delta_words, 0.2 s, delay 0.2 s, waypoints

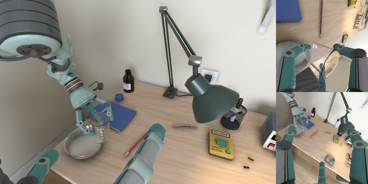R -35 192 99, 19 44 88, 96 11 -26, 142, tips 0 -82 147, 71 41 147, -71 41 147. L -135 421 421, 55 76 -35, 82 -57 6, 73, tips 0 43 145, 35 -22 146, -43 -25 147. Camera 551, 0 56 83, 100 0 0

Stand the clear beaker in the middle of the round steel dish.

R right 0 tipaway 0 L left 75 up 1 near 2 tipaway 1 cw 1 tipleft 2 close 15t499493500i483502496m524513495
